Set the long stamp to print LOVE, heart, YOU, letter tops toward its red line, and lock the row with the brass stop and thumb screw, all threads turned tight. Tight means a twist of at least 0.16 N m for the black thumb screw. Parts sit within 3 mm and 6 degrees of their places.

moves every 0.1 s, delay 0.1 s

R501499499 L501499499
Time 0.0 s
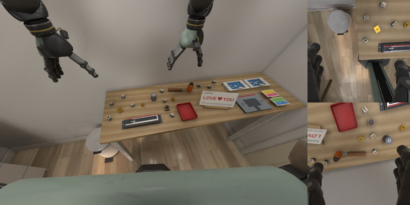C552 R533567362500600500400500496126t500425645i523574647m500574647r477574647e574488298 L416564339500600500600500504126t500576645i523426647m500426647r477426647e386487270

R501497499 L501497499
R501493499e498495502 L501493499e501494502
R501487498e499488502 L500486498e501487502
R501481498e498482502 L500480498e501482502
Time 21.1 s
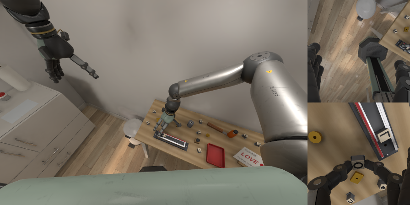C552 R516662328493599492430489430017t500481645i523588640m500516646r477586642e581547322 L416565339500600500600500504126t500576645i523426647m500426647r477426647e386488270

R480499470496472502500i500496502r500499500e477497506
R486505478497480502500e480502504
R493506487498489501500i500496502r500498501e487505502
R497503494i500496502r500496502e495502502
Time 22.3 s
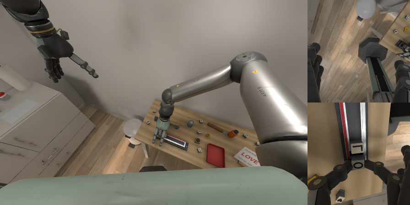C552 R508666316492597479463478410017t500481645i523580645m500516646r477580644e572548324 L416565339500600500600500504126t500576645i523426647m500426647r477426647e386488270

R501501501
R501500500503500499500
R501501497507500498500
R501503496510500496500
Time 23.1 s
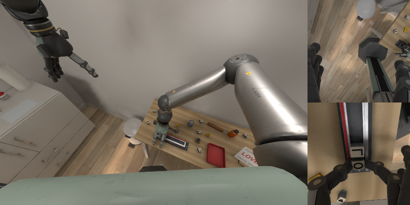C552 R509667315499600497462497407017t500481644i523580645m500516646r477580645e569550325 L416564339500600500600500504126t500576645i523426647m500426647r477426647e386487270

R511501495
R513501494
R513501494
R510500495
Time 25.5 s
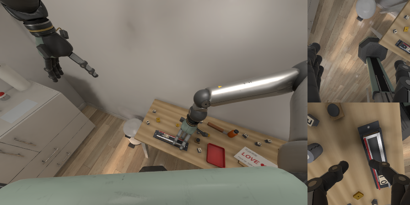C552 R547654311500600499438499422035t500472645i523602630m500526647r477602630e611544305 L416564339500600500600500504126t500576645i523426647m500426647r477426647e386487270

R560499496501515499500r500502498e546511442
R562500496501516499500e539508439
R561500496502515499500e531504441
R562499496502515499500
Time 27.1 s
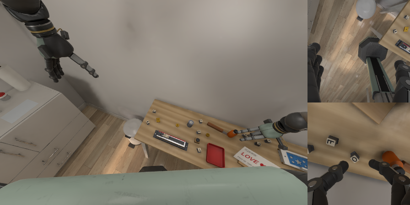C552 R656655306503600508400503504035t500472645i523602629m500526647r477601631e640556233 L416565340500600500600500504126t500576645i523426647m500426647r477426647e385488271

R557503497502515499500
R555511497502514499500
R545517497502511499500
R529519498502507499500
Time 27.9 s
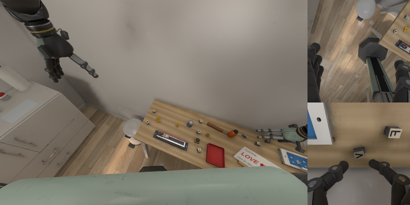C552 R690664304505599511406501533035t500472645i523602629m500526647r477601631e640554249 L416565339500600500600500504126t500576645i523426647m500426647r477426647e385488270

R499498499500500500500
hold
hold
R499499499
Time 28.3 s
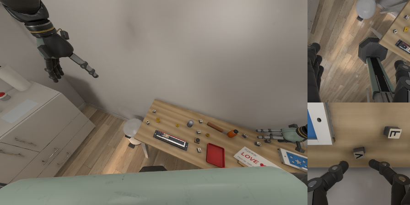C552 R690664304505599511406501533035t500472645i523602629m500526647r477601631e640554250 L416565339500600500600500504126t500576645i523426647m500426647r477426647e385488270

R499500499t500501500m500498500r500502498
R500509501500501500500
R500518503500502500500t500505499i500498502m500492498r500500499
R499518503t500502500i500501500m500499500r500502498
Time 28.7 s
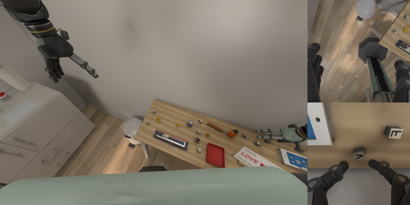C552 R690666305505599511406501534034t500473645i523602629m500525647r477600631e640554252 L416565339500600500600500504126t500576645i523426647m500426647r477426647e385488271

R499513500t500502500i500500501m500496499
R499507499i500501499m500503501r500503498
R499504498
R499501498i500501499r500504496
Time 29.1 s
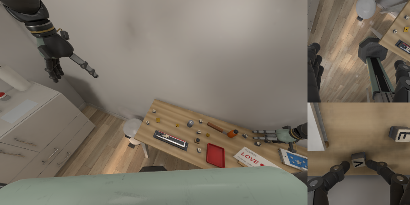C552 R690673305505599511406501535028t500475644i523602629m500521646r477599632e639556256 L416565339500600500600500504126t500576645i523426647m500426647r477426647e385488270

Ri500504497r500502498
Rr500502498
Ri500502498
hold
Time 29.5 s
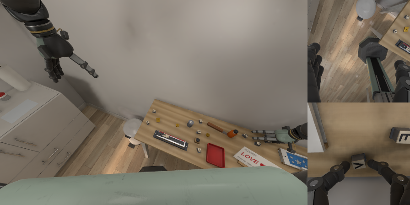C552 R690674306505599511406501535030t500475645i523602629m500523647r477602630e639556257 L416565339500600500600500504126t500576645i523426647m500426647r477426647e385488270

hold
R498498498
hold
R498498499
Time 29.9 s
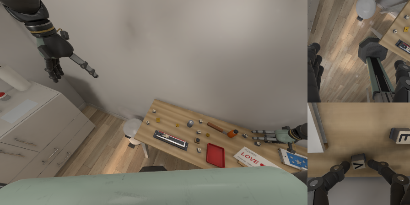C552 R690674305505599511406501535030t500475645i523603629m500524647r477603629e639556257 L416565339500600500600500504126t500576645i523426647m500426647r477426647e385488270

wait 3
Rt500503500m500497500
Rt500506500m500493500
Rt500509500m500490500
Rt500502500i500499501m500497499r500499501
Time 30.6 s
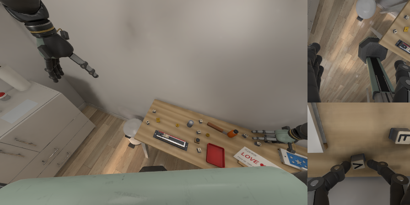C552 R690673305505599511406501535026t500477644i523603629m500521647r477603629e639556257 L416565339500600500600500504126t500576645i523426647m500426647r477426647e385488270

Rt500505499i500495504m500492497r500495504
Rt500505498i500494505m500491496r500494505
Rt500506498i500494505m500490497r500494505
R499498499t500506498i500494505m500492498r500494505
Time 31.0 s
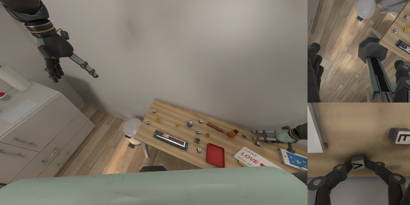C552 R690673305505599511406501535019t500480645i523600632m500517646r477599632e639556257 L416565339500600500600500504126t500576645i523426647m500426647r477426647e385488270

R497491499i500494505r500494505
R493479499500499500500i500493505r500493505
R484466500501497500500t500506498i500493504m500491497r500493504
R473456500500495501500i500493504r500493504
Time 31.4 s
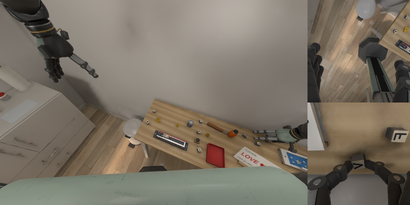C552 R689669305505599511406501534018t500481644i523593637m500517646r477593637e639554253 L416565339500600500600500504126t500576645i523426647m500426647r477426647e385488270

R462455500500492501500i500493504r500493504e503495464 Le501500501
R453463501500490501500i500493504r500493504e501496469
R446476501499489502500i500493504r500493504
R441489504500487502500
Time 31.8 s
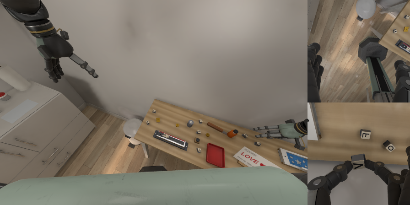C552 R674652306503599512403500523018t500481644i523584642m500517646r477584642e641553236 L416565339500600500600500504126t500576645i523426647m500426647r477426647e385488271

R439498503500487502500
R439500503499487502500
R438499502499486502500e500502503
R437499502500486502500e500504504
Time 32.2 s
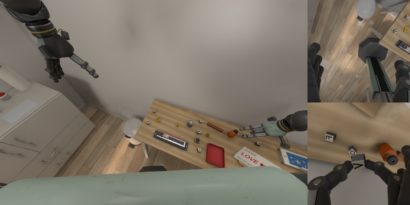C552 R648650308499599512400499504018t500481644i523580644m500517646r477580645e640552231 L416565340500600500600500504126t500576645i523426647m500426647r477426647e385488271

R439499502500487502500
R438499503500487502500
R439499503499487502500
R438499503499487502500
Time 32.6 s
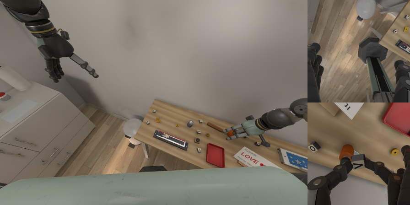C552 R621649309495599511401497483018t500481644i523580645m500517646r477579645e641553235 L416565340500600500600500504126t500576645i523426647m500426647r477426647e386488271

R440499503500487502500
R440499503500487501500
R438499502499487501500
R438499503499487502500
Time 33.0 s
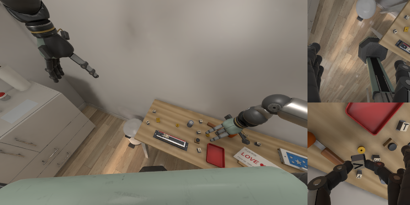C552 R593649311491599508407495464018t500481644i523580645m500517646r477579645e640552249 L416565339500600500600500504126t500576645i523426647m500426647r477426647e386488271

R439499503499487502500e484499556
R440499503499487501500e479498559
R439499503500487501500e473499560
R439499502499487502500e465499559
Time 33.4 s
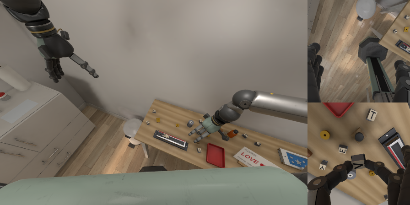C552 R566649313488599504416492446018t500481644i523580645m500517646r477579645e634551274 L416565339500600500600500504126t500576645i523426647m500426647r477426647e386488270

R439498502499487502500
R439499503499487501500
R440500503499487501500
R439501503499486501500e446503545
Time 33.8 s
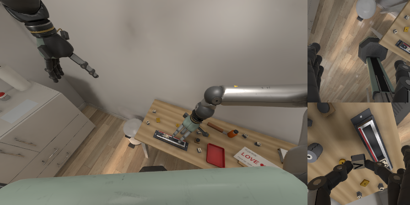C552 R540649314486599500429490431018t500481644i523580645m500517646r477579645e617552299 L416565339500600500600500504126t500576645i523426647m500426647r477426647e386488270

R443509502499487501500e447508537
R450523502500490501500e449517528
R462529501500492501500
R475527500500494501500
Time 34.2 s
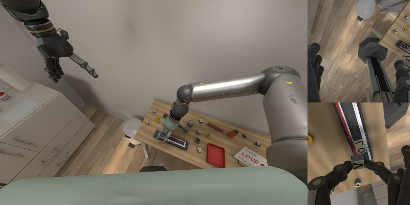C552 R515654315486599496443488419018t500481644i523580645m500517646r477579645e594556316 L416565339500600500600500504126t500576645i523426647m500426647r477426647e386487270

R488518499
R497507499
hold
R501499499500499500500
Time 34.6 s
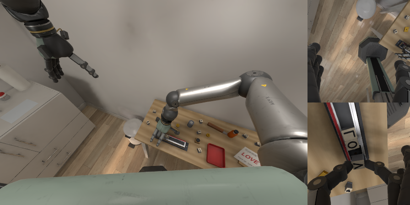C552 R507663315485599495447488416018t500481644i523580645m500517646r477579645e586562319 L416565339500600500600500504126t500576645i523426647m500426647r477426647e386487270

hold
R501500500500500500500
R502502500499500501500
R503505501496498503500
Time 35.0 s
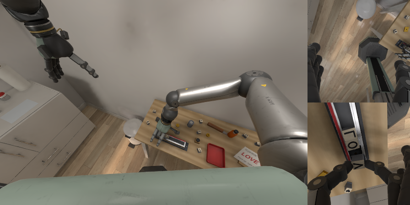C552 R507663316485599495448488415018t500481644i523580645m500517646r477579645e586562319 L416565339500600500600500504126t500576645i523426647m500426647r477426647e386488270

R503506501495497503500
R502504500
R501503500
R501501500
